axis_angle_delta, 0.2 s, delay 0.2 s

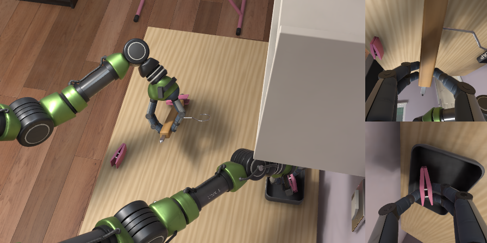R 870 -296 44, 41 -4 -91, -80 47 -38, 17, tips 0 -17 144, 12 17 146, -12 17 146. L 675 23 129, -33 -48 -81, 68 -72 15, 22, tips 0 20 145, 12 -19 146, -12 -19 146. Base. Camera 206 -619 1308, 36 44 -82, 76 -65 -1

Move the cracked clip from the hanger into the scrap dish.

right position: -0.1 0.0 0.1; gripper: 0.2; thumb: 0.0 1.3 -0.5; index: 0.0 -1.3 -0.5; middle: 0.0 -1.2 -0.5
left position: 0.0 0.0 0.0; rotation: -0.64 0.56 -0.53 0.1; gripper: 0.7; thumb: 0.0 -2.1 -0.9; index: 0.0 2.0 -0.9; middle: 0.0 1.7 -0.7
base: 0.0 0.0 0.0
